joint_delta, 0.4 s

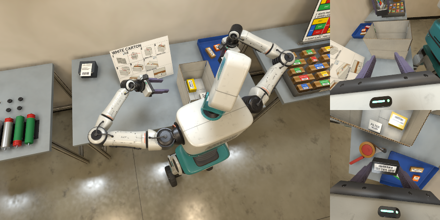R joints 117 63 -100 106 -77 105 -48, 414 -346 258, -2 -9 -100, 100 -1 -2, 89. L joints 94 70 -90 119 -48 51 -51, 401 101 257, 5 -82 -58, -100 -6 0, 70. Torso joints 400. Base. Camera -183 350 1264, 39 -17 -91, -39 -92 1

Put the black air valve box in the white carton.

R534372532589616481744490 L501500501500500501501500 B500500500
